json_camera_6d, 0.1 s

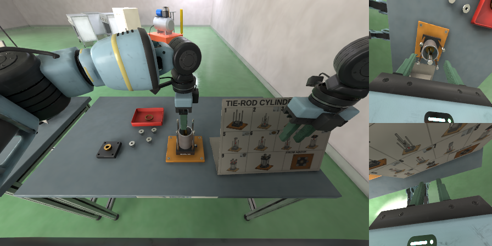R 311 41 358, -1 70 71, 100 7 -6, 30. L -2 -17 447, 0 70 71, 0 -71 70, 70. Base. Head 0 45. Camera 502, 0 -71 -71
{"right": {"position": [0.311, 0.041, 0.358], "rotation": [0.093, -0.708, 0.701, 0.996, 0.070, -0.062], "gripper": 0.030}, "left": {"position": [-0.002, -0.017, 0.447], "rotation": [-1.000, 0.002, -0.001, -0.002, -0.711, 0.703], "gripper": 0.070}, "base": [0.000, 0.000, 0.000], "head": [0.005, 0.786]}

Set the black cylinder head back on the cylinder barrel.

{"right": {"position": [0.311, 0.041, 0.358], "rotation": [0.094, -0.709, 0.699, 0.996, 0.071, -0.063], "gripper": 0.030}, "left": {"position": [-0.033, -0.018, 0.444], "rotation": [-1.000, -0.001, 0.002, 0.002, -0.710, 0.704], "gripper": 0.070}, "base": [0.000, 0.000, 0.000], "head": [0.005, 0.786]}
